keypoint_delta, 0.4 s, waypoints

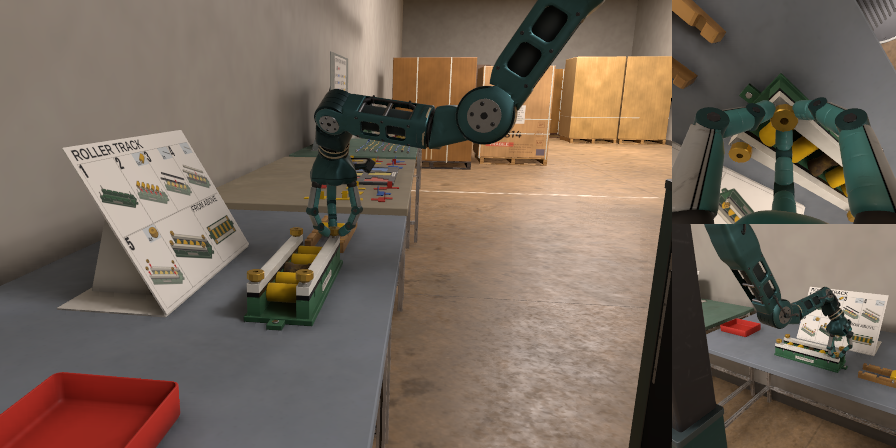R -3 267 1080, 1 100 -1, 9 -1 -100, 21, tips 0 -19 151, 16 9 152, -16 9 151. Base. Camera 349, 0 23 97, 100 0 0

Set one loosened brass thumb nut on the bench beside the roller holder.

R503498498480500480512501527t500515493i481489489m518489489 B500500500
